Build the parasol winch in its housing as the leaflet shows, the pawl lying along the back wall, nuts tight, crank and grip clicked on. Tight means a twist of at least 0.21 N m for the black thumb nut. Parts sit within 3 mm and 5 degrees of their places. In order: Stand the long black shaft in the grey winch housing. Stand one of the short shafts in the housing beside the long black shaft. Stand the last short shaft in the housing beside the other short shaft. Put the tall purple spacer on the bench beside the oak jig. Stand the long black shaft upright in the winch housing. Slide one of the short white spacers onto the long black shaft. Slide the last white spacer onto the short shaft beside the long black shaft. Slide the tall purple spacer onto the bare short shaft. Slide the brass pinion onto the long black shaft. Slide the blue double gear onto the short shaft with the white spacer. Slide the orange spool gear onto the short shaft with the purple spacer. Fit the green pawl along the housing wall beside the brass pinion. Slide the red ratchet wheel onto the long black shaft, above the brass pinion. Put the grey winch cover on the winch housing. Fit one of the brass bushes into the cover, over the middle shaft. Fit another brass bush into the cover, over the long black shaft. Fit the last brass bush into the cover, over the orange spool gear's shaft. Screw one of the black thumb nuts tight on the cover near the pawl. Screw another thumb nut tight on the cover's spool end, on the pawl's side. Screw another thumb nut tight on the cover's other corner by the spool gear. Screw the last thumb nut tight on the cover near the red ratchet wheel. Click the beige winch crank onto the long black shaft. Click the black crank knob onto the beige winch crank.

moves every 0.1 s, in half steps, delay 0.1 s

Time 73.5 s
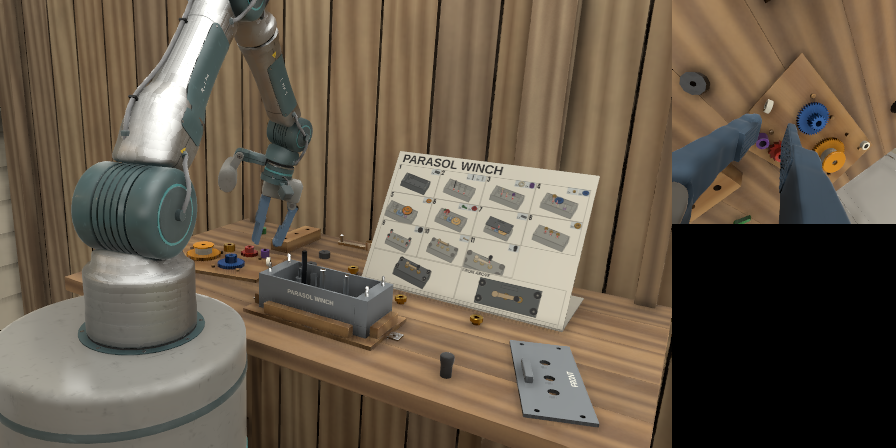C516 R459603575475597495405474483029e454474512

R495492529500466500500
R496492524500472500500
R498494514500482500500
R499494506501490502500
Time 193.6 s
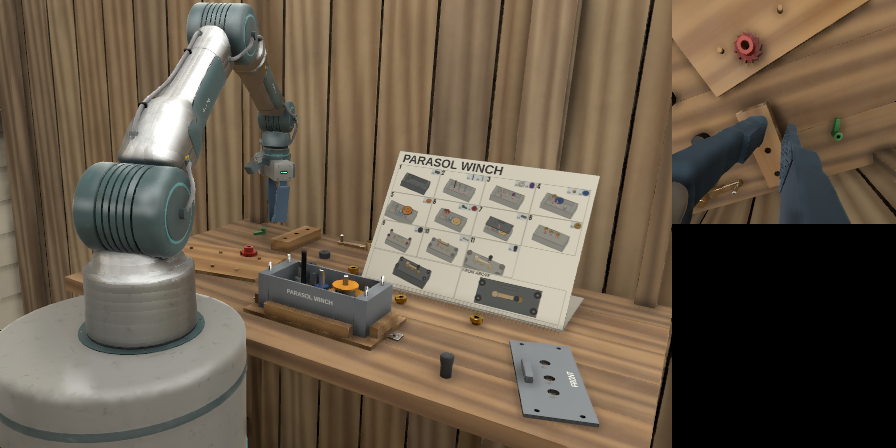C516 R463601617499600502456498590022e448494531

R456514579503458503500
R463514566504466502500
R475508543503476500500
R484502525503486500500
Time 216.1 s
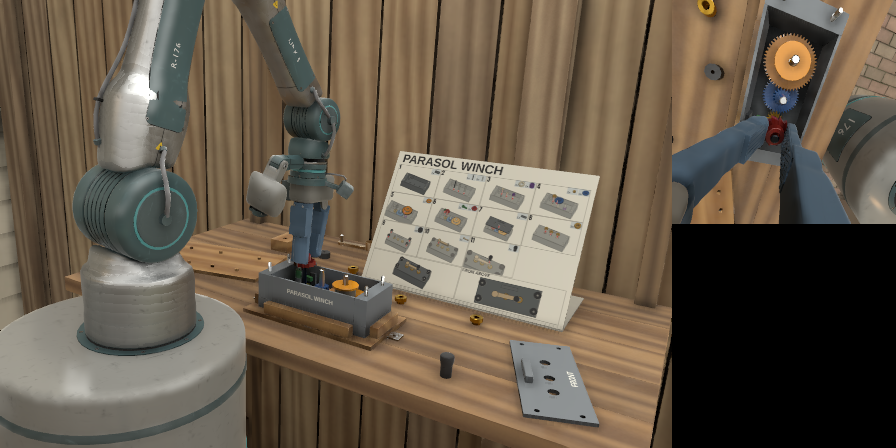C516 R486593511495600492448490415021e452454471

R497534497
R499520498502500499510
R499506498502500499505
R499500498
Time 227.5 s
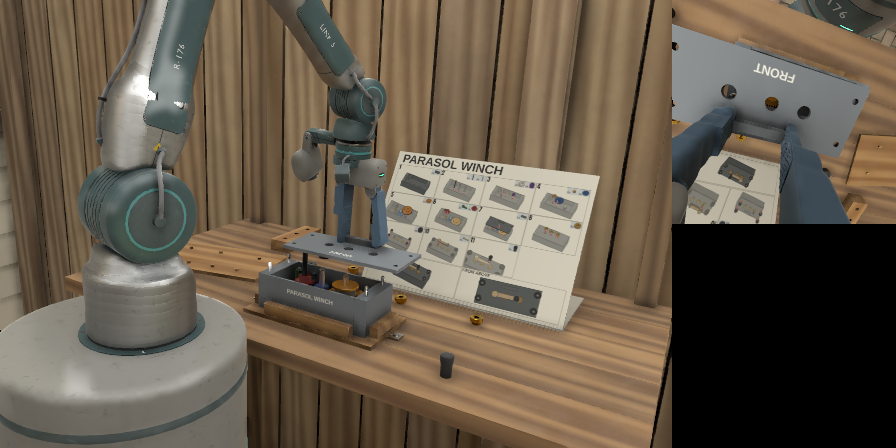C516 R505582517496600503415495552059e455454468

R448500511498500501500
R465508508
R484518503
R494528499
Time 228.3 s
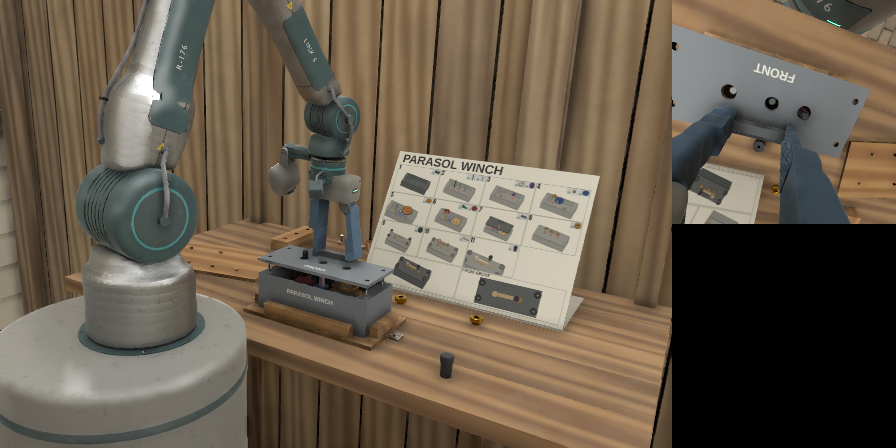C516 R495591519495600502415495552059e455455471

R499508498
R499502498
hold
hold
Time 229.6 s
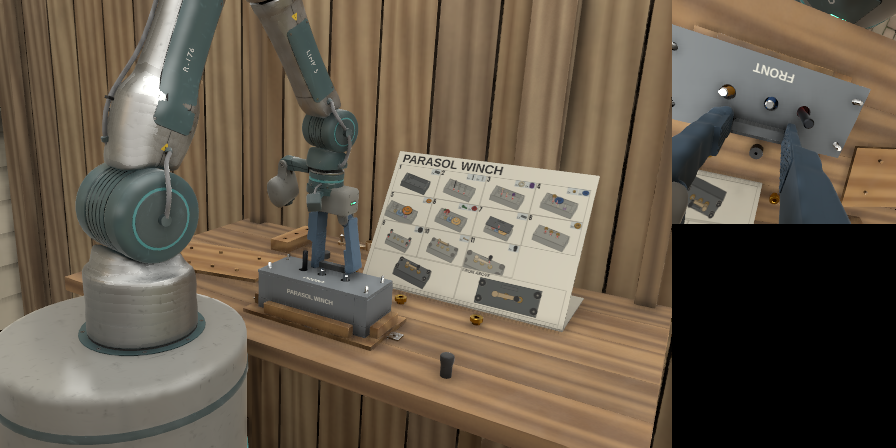C516 R494596519496600502415495552069e457456475

hold
hold
R497482500
R498462501
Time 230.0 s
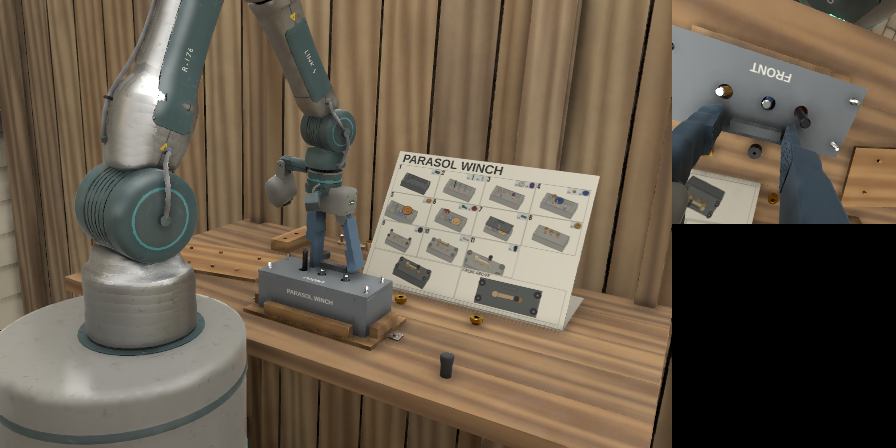C516 R494596520495600502415495552070e457456475

R503442500
R511438501501500502462
R533464506
R557502513501500502500
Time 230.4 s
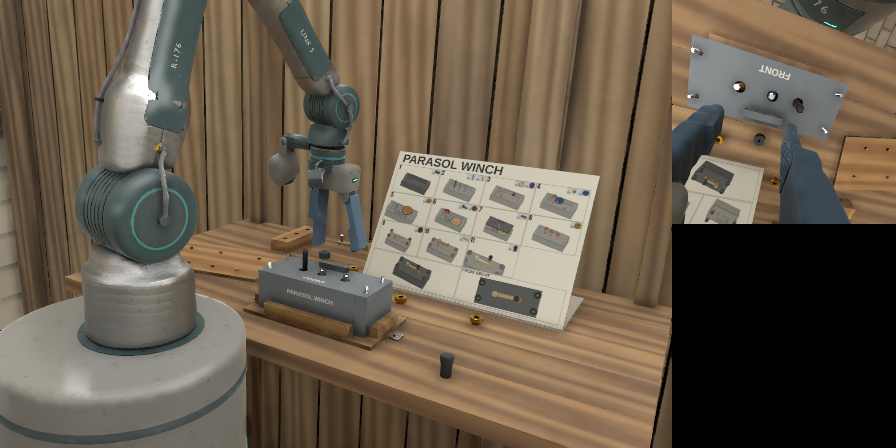C516 R496584520495600503415495552067e452454469

R576536521503500503500
R586550524
R591554524501500502500
R590554523501500502500
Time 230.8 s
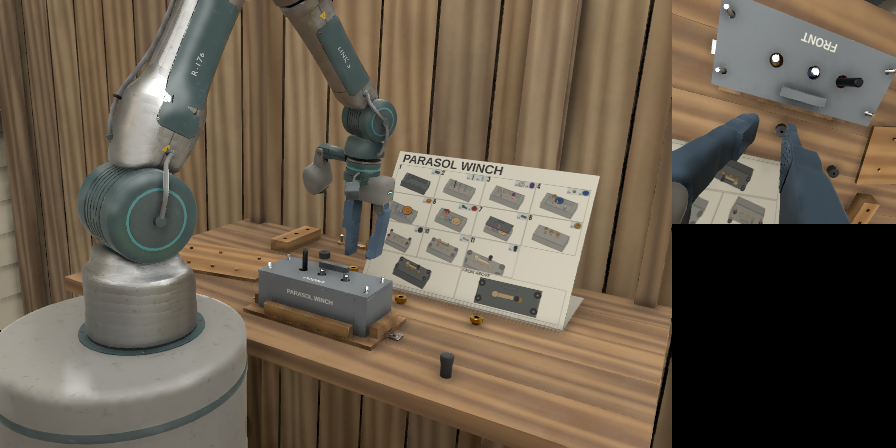C516 R513592525493600504415492552032e465459477

R583550520503500500500
R571544518503500500500
R550530514
R529518507
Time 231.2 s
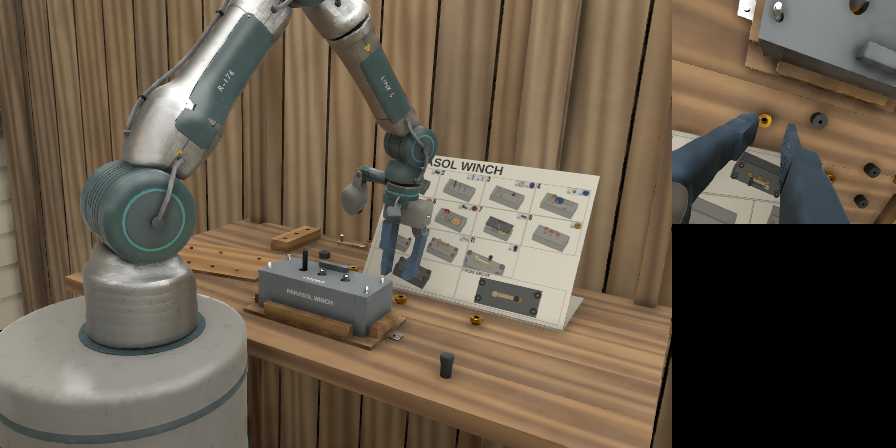C516 R530603530490599505415489552032e481470486

R513506503
R503500500502500499500
hold
hold
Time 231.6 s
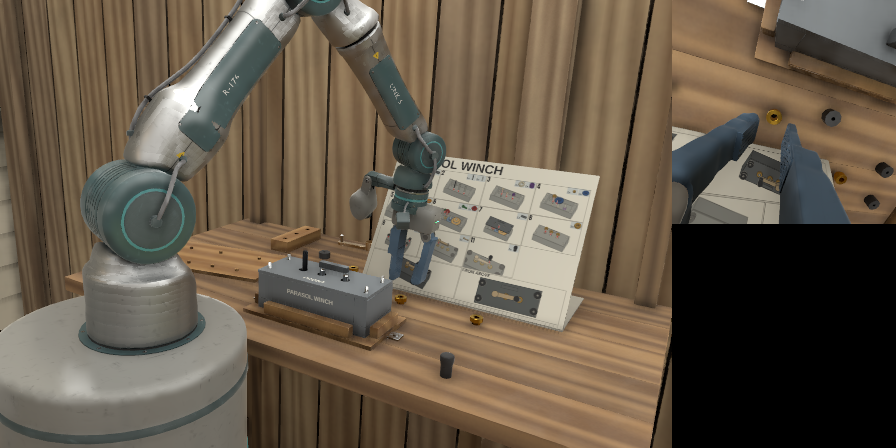C516 R533605531491599505415489552032e485472487

hold
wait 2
R495508497
R492520493
R492536493
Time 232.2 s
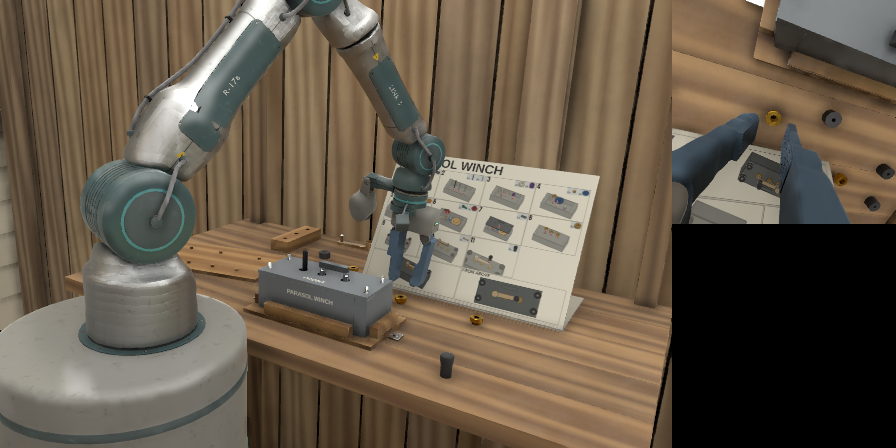C516 R532606530491599505415489552032e485473487

R493542495
R496534495
R497522497
hold
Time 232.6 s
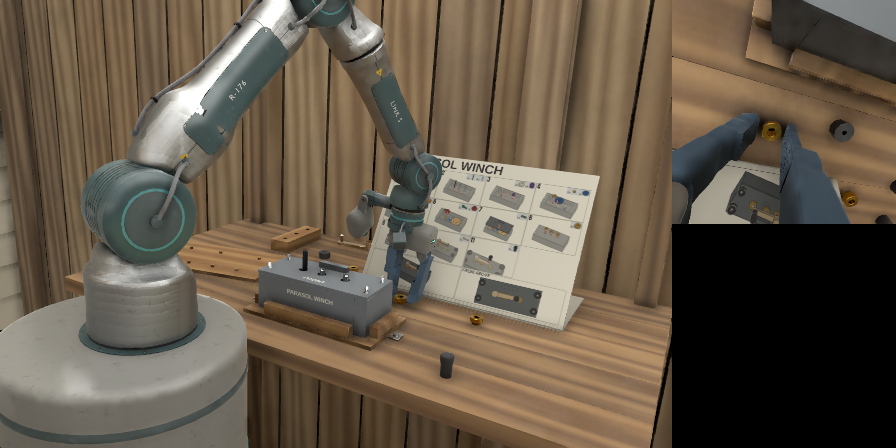C516 R531614529491599505415489552032e488476489

R497502500
R497498500500500500487
hold
hold
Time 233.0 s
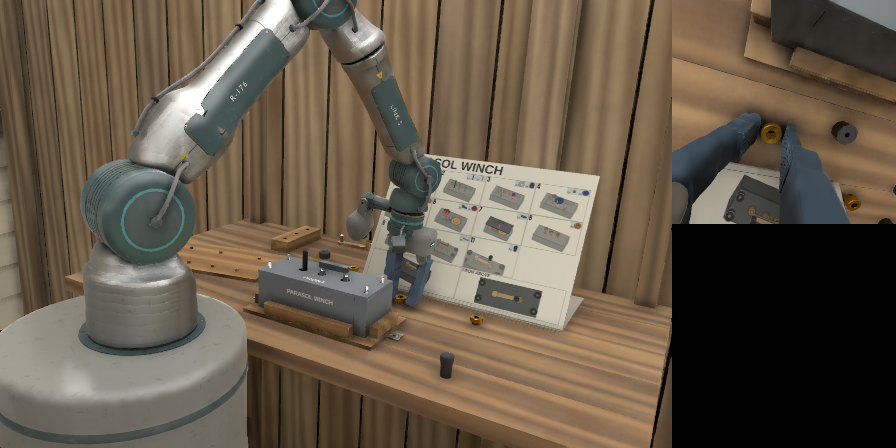C516 R531615529491599505415489552024e489477490

hold
hold
R499498498500500500495
hold
hold
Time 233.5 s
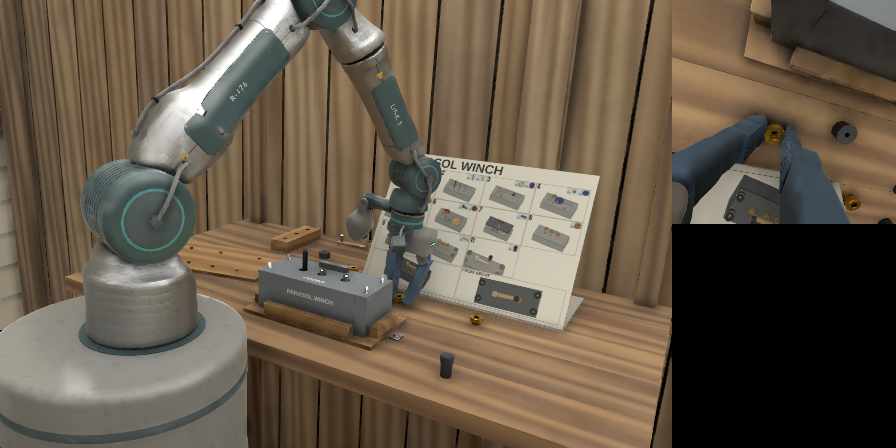C516 R531615529491599505415489552023e489477490

R497484500
R493468498
R476452489
R457442481
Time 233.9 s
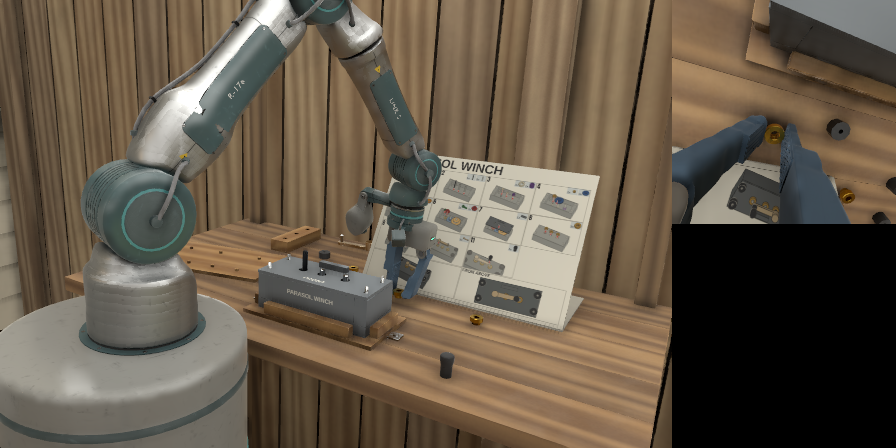C516 R530611529491599505415489552023e487475489

R442436475
R433434471500500500500
R428436468
R427438466
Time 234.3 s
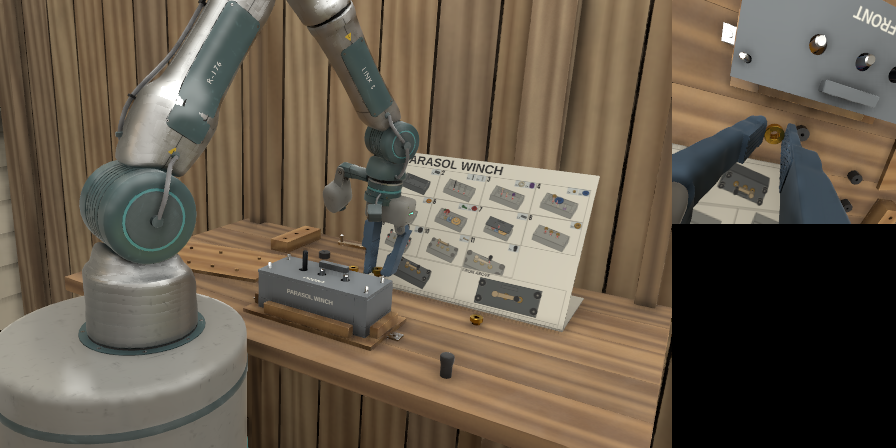C516 R518598523492599506415490552023e475464481

R424442466
R424444466
R434452469
R445462473
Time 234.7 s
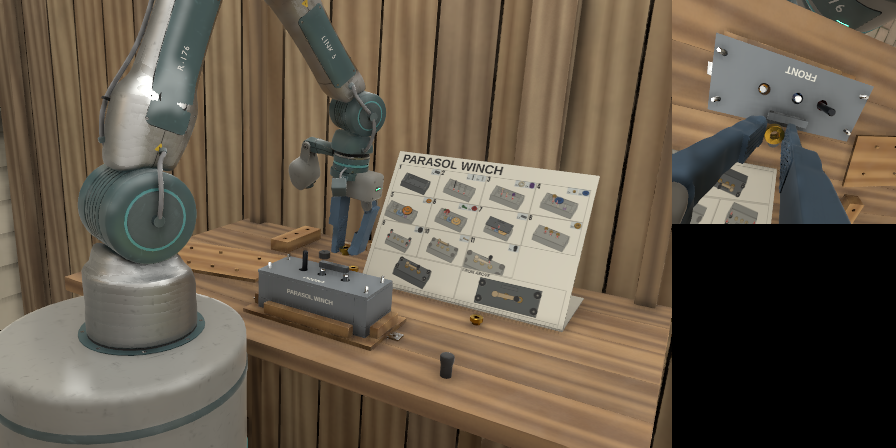C516 R502586516492600506415490552023e458455470

R461474480
R476484489
R489492496
R496496498
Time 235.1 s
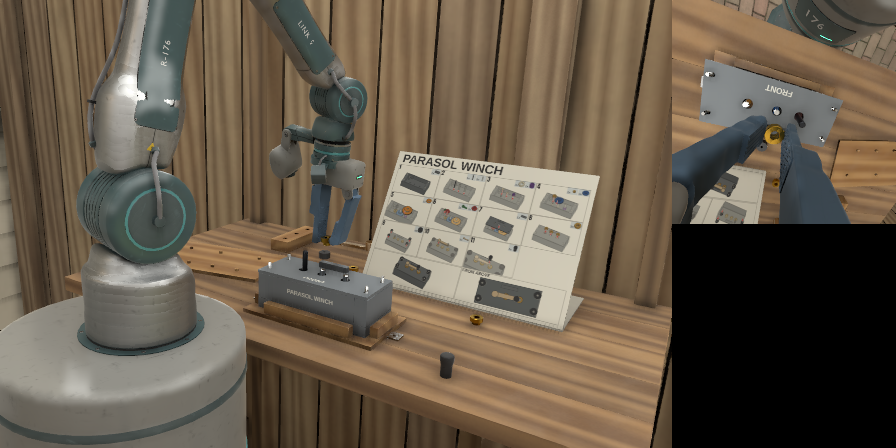C516 R495581513491599506415490552023e449452463

hold
hold
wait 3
R496510495
R492524491
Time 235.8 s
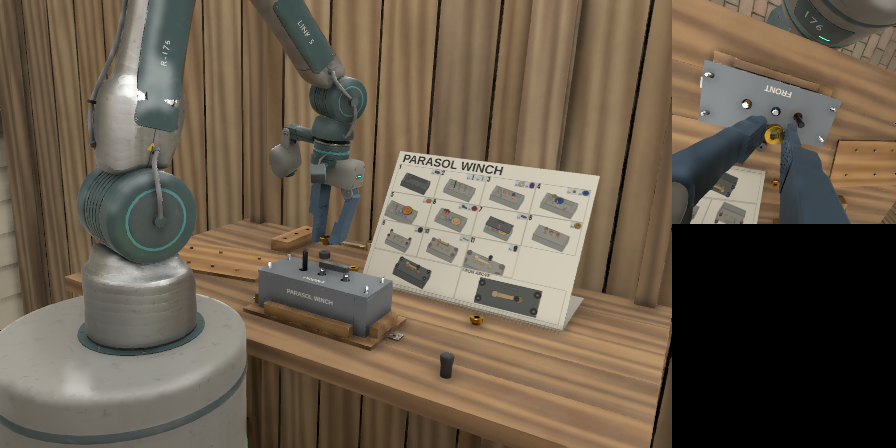C516 R495581513491599506415489552023e449452463

R493536488
R493540488
R494534492
R496528495
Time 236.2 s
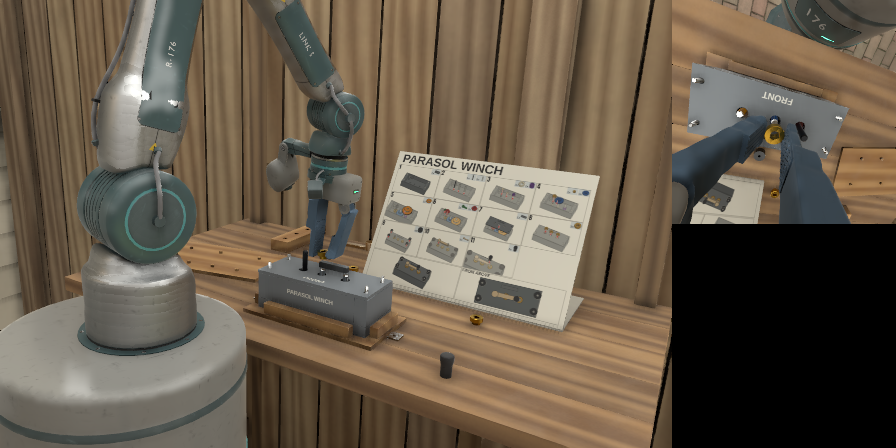C516 R494589511491599505415489552023e452453465

R499518498
R497512500
R497506500
hold
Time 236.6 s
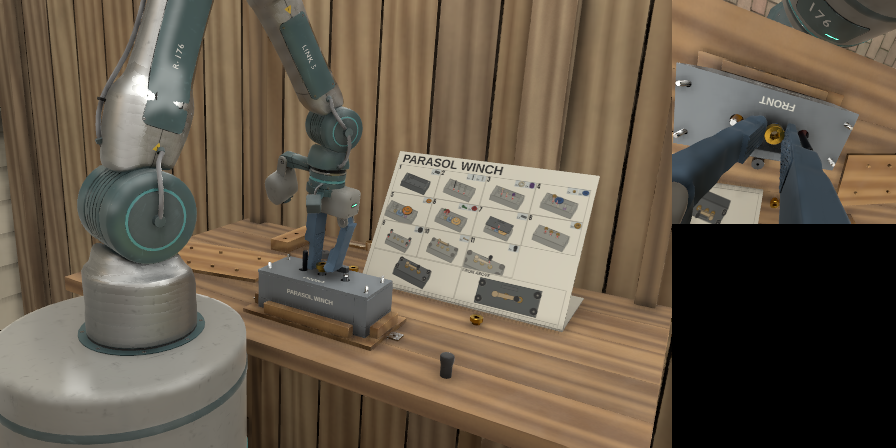C516 R493594511491599505415489552023e455454468

hold
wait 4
R498500501
R498504501
R498506501
